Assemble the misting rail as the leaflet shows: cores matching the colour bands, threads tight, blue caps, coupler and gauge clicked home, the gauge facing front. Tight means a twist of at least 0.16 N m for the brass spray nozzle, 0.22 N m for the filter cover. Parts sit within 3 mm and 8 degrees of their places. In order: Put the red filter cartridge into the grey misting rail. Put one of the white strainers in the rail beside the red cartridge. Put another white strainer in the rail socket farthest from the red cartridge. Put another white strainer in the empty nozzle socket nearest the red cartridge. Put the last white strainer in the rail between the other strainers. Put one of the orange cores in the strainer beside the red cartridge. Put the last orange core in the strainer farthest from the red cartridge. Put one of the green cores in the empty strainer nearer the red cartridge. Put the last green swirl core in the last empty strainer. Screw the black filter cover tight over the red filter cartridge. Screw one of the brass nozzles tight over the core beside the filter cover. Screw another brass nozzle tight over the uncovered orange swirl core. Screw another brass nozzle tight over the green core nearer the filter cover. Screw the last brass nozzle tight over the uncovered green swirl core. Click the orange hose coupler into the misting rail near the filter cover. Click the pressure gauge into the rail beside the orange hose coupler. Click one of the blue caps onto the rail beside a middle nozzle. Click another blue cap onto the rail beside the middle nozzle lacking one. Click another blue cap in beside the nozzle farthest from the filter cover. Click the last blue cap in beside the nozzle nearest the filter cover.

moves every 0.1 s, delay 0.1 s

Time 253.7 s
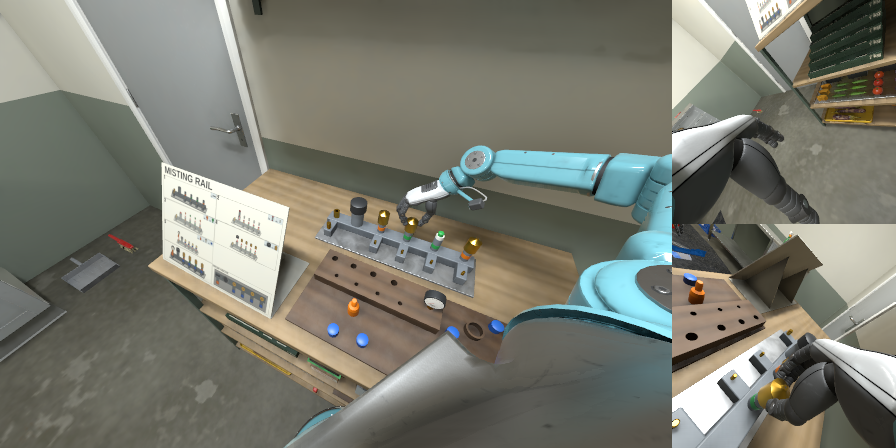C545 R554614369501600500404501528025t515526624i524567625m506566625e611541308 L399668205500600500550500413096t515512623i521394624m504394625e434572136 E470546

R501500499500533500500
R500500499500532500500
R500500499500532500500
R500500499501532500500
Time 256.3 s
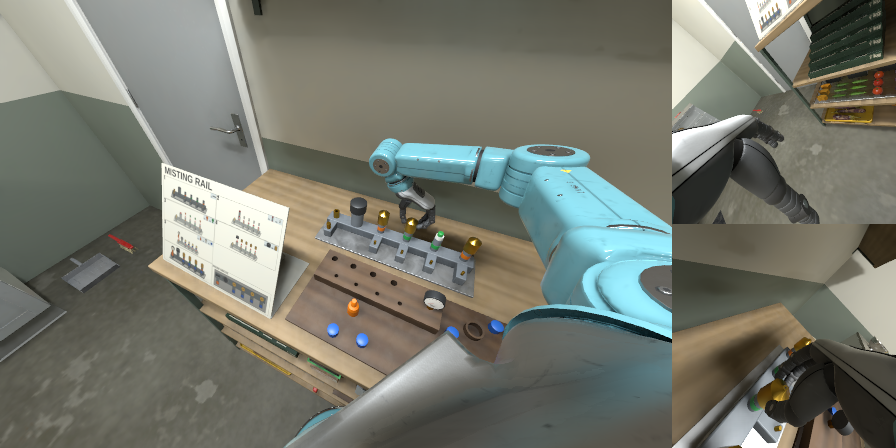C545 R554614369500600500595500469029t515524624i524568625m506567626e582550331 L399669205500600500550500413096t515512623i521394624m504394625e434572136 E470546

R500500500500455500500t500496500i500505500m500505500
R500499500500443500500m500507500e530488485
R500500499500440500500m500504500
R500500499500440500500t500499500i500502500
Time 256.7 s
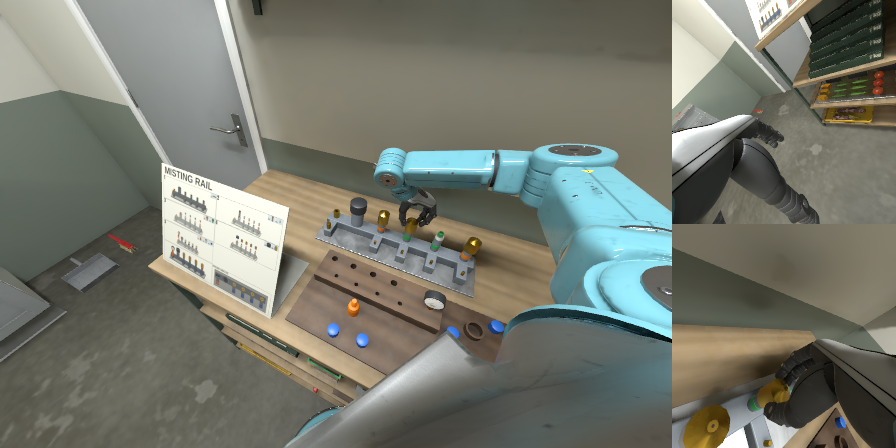C545 R554614369500600500599500514035t515521624i524571625m506571626e590548327 L399669205500600500550500413096t515512623i521394624m504394625e434572136 E470546

R500500499499440500500
R500500500499440501500
R501500500500440501500
R501500500500444501500
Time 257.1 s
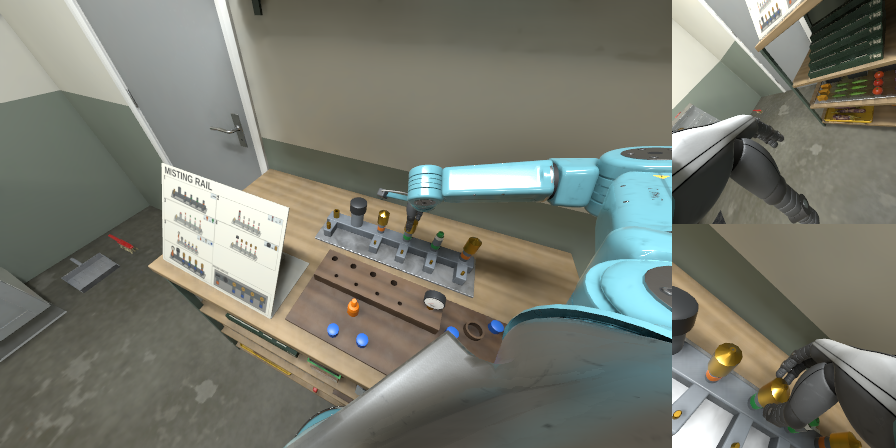C545 R554614369500600499543501590039t515519624i524574625m506574626e605544315 L399669205500600500550500413096t515512623i521394624m504394625e434572136 E470546

R501499500500448501500
R501500501500453501500
R501499502500461501500
R501499502500467501500
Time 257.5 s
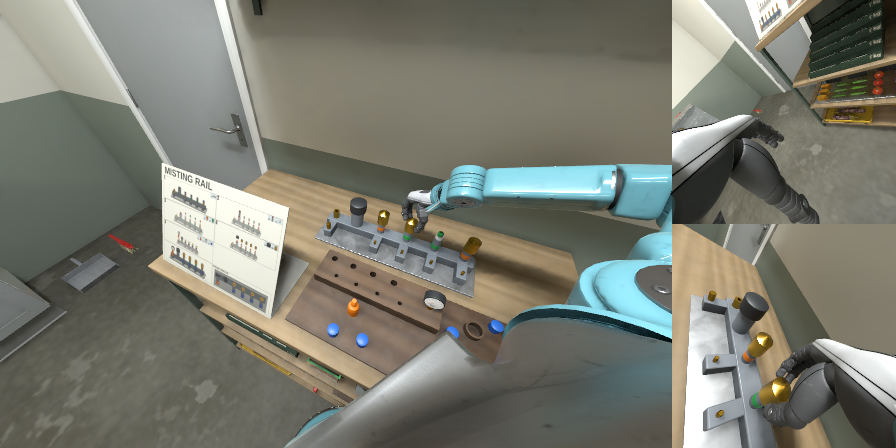C545 R554614368501600499468501595039t515519624i524574625m506574626e615539303 L399669205500600500550500413096t515512623i521394624m504394625e434572136 E470546

R501500501500469501500
R501500501500468501500
R501500501500468501500
R500500501500468500500
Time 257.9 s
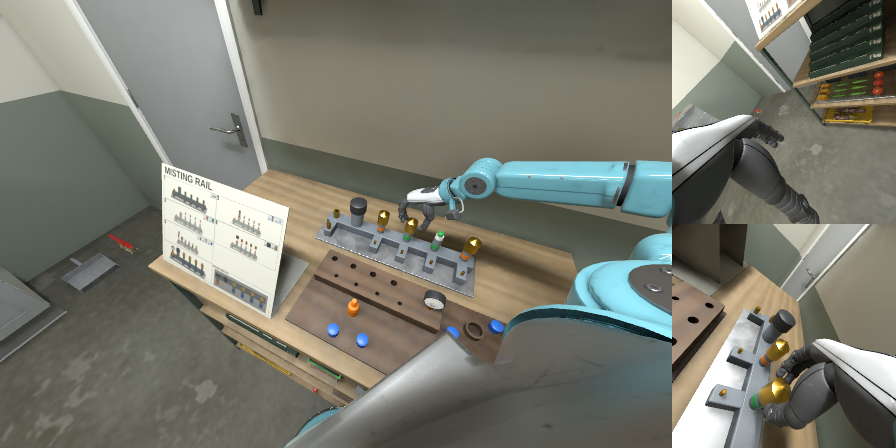C545 R554614369501600499428501570039t515519624i524574625m506574626e615539302 L399669205500600500550500413096t515512623i521394624m504394625e434572136 E470546

R499499501501468500500
R499499500500462500500
R500500500500454500500
R499500500500447501500e472509533
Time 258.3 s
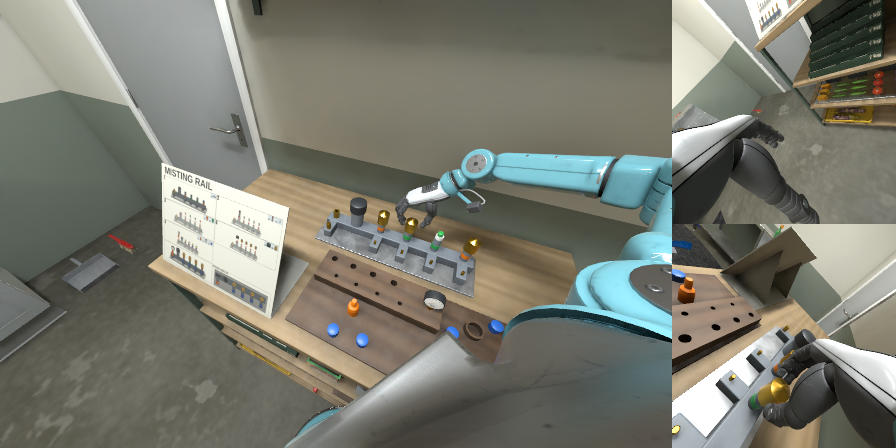C545 R555614369501600500404501528039t515519624i524574625m506574626e612541308 L399669205500600500550500413096t515512623i521394624m504394625e434572136 E470546

R499501500500442500500
R500499501500440500500
R500501500499439499500
R500501500500439499500e451505531
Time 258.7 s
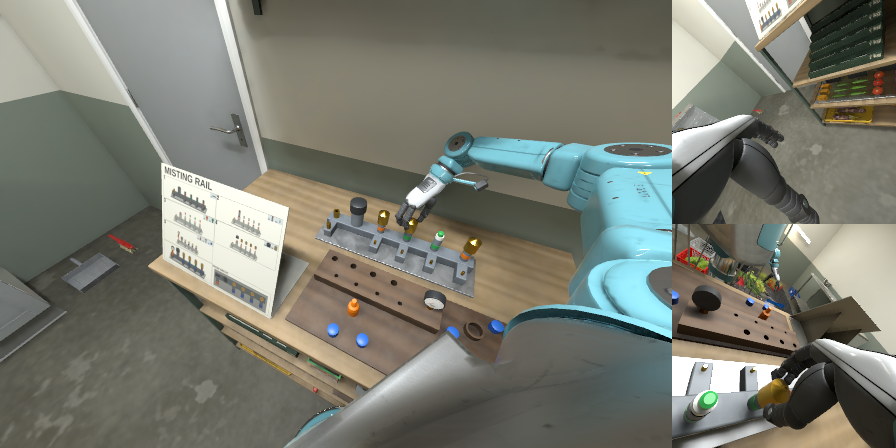C545 R554614369499600501414500450039t515519624i524574625m506574626e597545322 L399668205500600500550500413096t515512623i521394624m504394625e434572136 E470546

R500500500500439499500
R500500500500439498500
R500501500501439498500
R500500501501450498500e484494507
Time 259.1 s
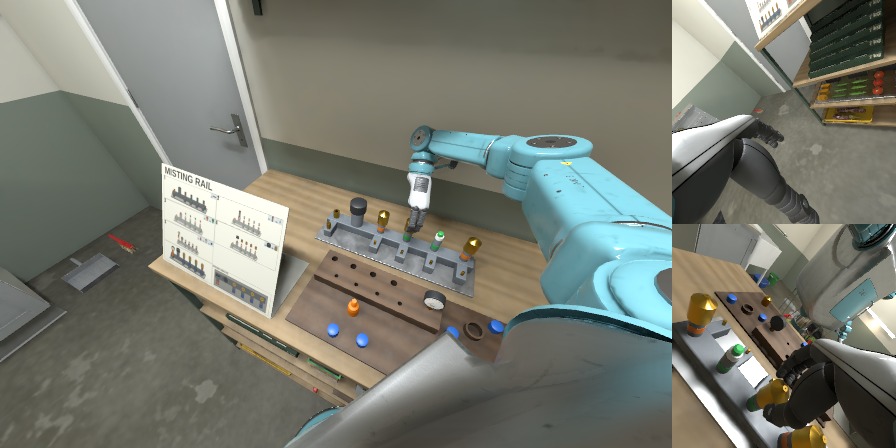C545 R554614369498600500484499401039t515519624i524574625m506574626e579547332 L399669205500600500550500413096t515512623i521394624m504394625e434572136 E470546

R501500501500473498500
hold
hold
R500500500
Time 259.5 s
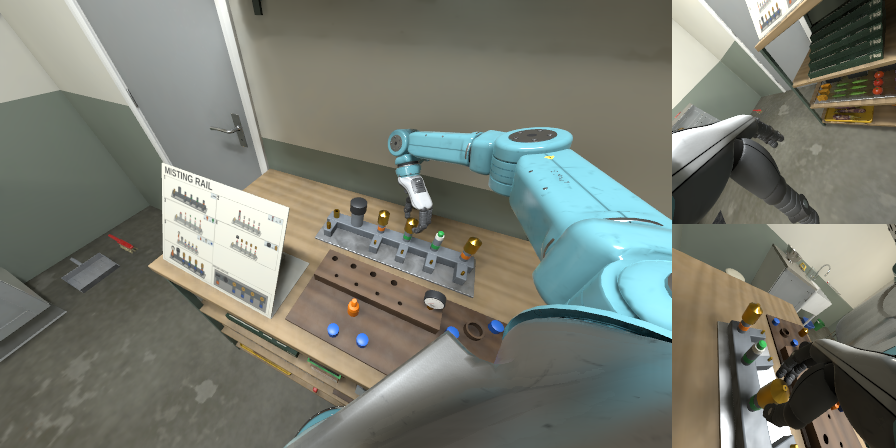C545 R554614369500600500529500404039t515519624i524574625m506574626e575546334 L399669205500600500550500413096t515512623i521394624m504394625e434572136 E470546

Rt500505500i500496500m500494499
hold
Ri500496500m500495500
R500500500500501500500t500504500i500496500m500496500
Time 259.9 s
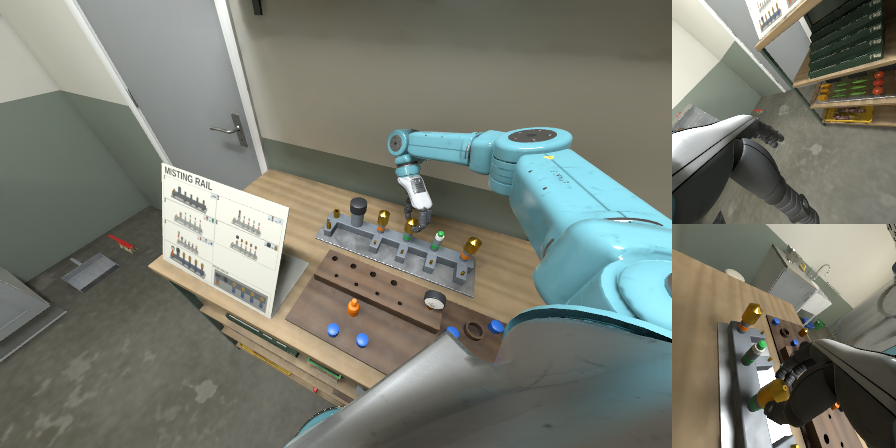C545 R554614369500600500529500404032t515523624i524570625m506569625e575546334 L399669205500600500550500413096t515512623i521394624m504394625e434572136 E470546

Rt500499500i500496500m500496500
R500500500500501500500i500496500m500499500
R501500500500506500500t499500500i500501500
R500500500500515500500t500509498i499497499m500496498
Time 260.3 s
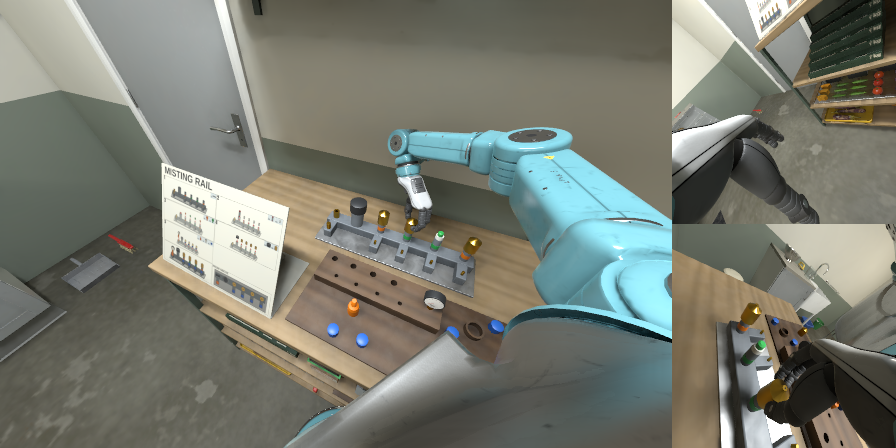C545 R554614369500600500528500404030t515523624i524567625m506568625e575546334 L399669205500600500550500413096t515512623i521394624m504394625e434572136 E470546

R500501500501527500500t501518496i499493498m500492497
R500501500501543500500t502521495i499491498m500490497
R501500500500554500500t502516496i499493498m500493498
R501500500500558501500t502518495i498492498m499492497e535498484
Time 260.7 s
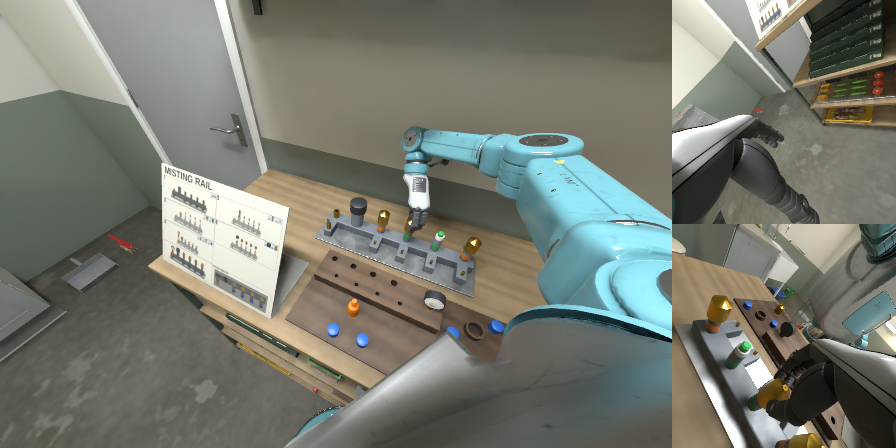C545 R554614369501600500479501402026t515526624i524567625m507566625e579547333 L399669205500600500550500413096t515512623i521394624m504394625e434572136 E470546

R501500500500559501500t503520495i498491498m499490497
R501500500500559501500t503522493i498490497m499489496
R501500500500559500500
R501500499500559500500i498489497
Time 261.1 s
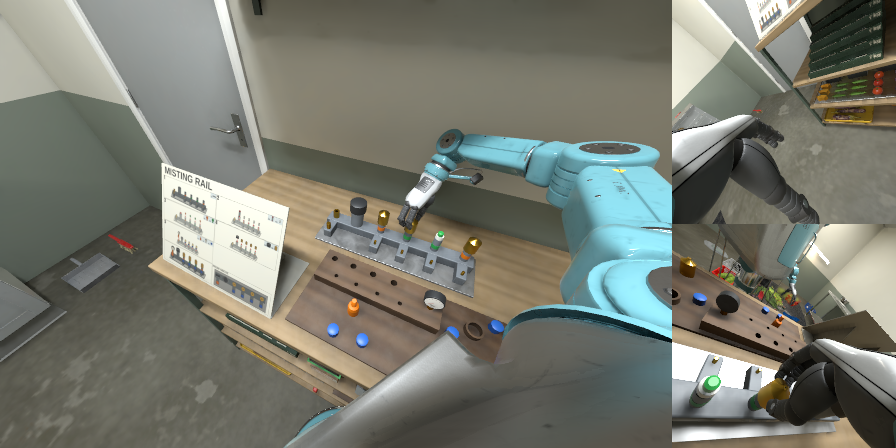C545 R554614369501600500413500451025t515526624i524567625m506567625e595546324 L399669205500600500550500413096t515512623i521394624m504394625e434572136 E470546

R501500499501556500500
R501500499501550501500
R501501499501546500500
R501501499500541500500
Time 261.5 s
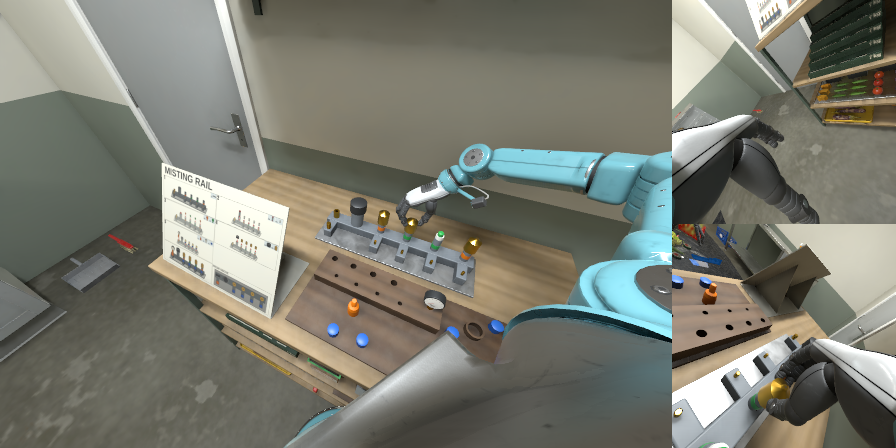C545 R554614369501600500402501519025t515527624i523567625m506567625e610542309 L399669205500600500550500413096t515512623i521394624m504394625e434572136 E470546

R500500499500535500500
R500500499501532500500
R500500499501531500500
R500501499500532500500
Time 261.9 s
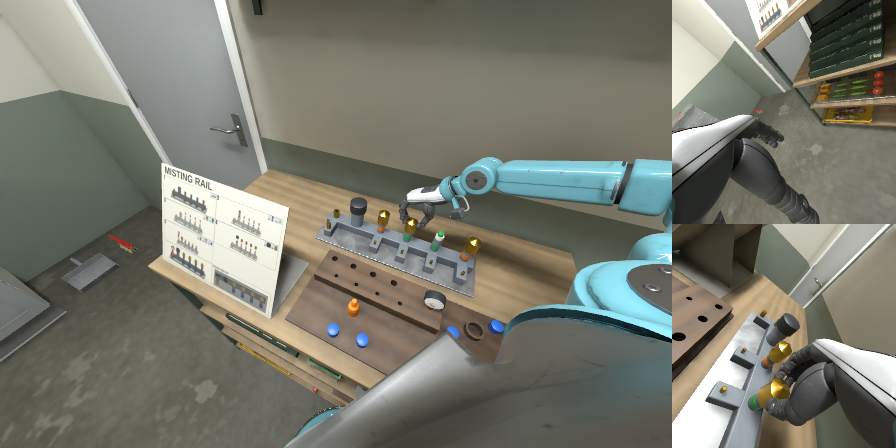C545 R554614369500600500430500571025t515527624i523567625m506567625e615539303 L399669205500600500550500413096t515512623i521394624m504394625e434572136 E470546

R500501499500532500500
R500500499500533499500t501520494
R500500499500537499500
R500501500500545500500
